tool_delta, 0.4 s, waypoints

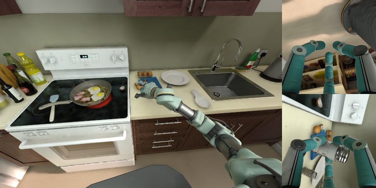R 10 414 559, -42 38 82, 29 -80 52, 34, tips 0 -16 147, 14 10 146, -36 19 149. L -439 362 78, 0 100 0, 96 0 27, 20, tips 0 18 147, 15 -9 147, -15 -9 147. Base. Head -15 40. Camera 648, 0 64 76, 100 0 0

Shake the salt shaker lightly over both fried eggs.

R616436492511520492485t500503500i492502497m516492496 L500500500500500500499t500500499i500500500m500500500 B500500500 E500500
